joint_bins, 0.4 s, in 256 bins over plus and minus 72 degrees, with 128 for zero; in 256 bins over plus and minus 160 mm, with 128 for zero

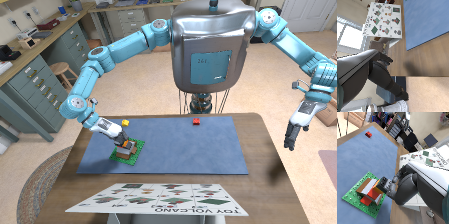R joints 80 67 -72 66 120 -77 -78, 512 -435 121, 1 0 -100, 33 95 1, 0, tips 18 38 103, 19 57 104, 6 44 68. L joints 55 46 -35 108 58 -75 -21, 560 242 156, 28 20 -94, -57 82 0, 96, tips 15 12 123, 21 -106 124, 4 -106 125. Torso joints 274. Base. Camera 884 -182 685, -68 -6 -73, 1 100 -9

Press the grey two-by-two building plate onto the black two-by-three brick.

131 128 129 127 127 124 130 134 125 101 142 126 156 141 128 128 133 128 128 128 128 128 128 128 255 128 128 128 128 128 128 128 128 128 128 128 128 128
